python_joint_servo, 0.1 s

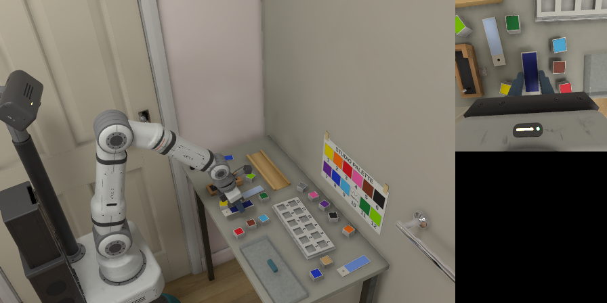R joints 9 8 128 2 27 -5, 501 -63 855, 29 -3 -96, -9 -100 0, 32. Torso joints 346. Base. Camera -29 -1069 2022, 35 70 -63, 87 -50 -7
arm.servo_j([0.150, 0.141, 2.228, 0.040, 0.473, -0.095])
arm.gripper.move(0.032)
torso.move(0.346)
base.move(0.000, 0.000, 0.000)

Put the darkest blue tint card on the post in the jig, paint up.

arm.servo_j([0.063, 0.133, 2.198, -0.015, 0.513, 0.036])
arm.gripper.move(0.031)
